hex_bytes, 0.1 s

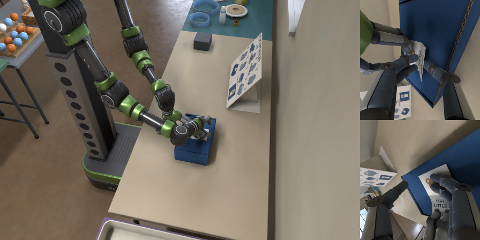R 117 1128 920, 41 79 46, -53 62 -59, 45, tips 0 -33 146, 12 29 146, -12 29 146. L 32 1136 926, 71 68 -17, -66 73 16, 6, tips 0 12 146, 12 -12 147, -12 -12 146. Base. Camera 1243, -1 75 66, 100 1 0

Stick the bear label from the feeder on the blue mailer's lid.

80080080080080080087D800800800800811800800800800800800800800800800D408008157F5800800800800800800800800800
